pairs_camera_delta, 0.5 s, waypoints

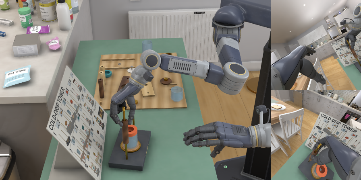R -37 112 1317, 10 97 23, -99 13 -11, 13, tips 15 33 124, 23 61 125, 7 61 125, -10 43 56, -22 42 51. L 190 159 1076, -69 53 49, 72 53 45, 96, tips 15 12 123, 21 -106 124, 4 -106 125, -13 -107 122, -28 -104 102. Base. Camera 1013, -3 -84 -54

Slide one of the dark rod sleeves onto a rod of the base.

R: position x=+3 y=+60 z=+38 grip=-13 thumb thumb_x=+1 thumb_y=+15 thumb_z=-5 index index_x=-2 index_y=-8 index_z=-3 middle middle_x=-1 middle_y=-7 middle_z=-3 ring ring_x=+0 ring_y=+0 ring_z=+1 little little_x=+1 little_y=+0 little_z=+1 | L: position x=+0 y=+1 z=+1 | base forward=+0 left=+0 turn_left=+0.0
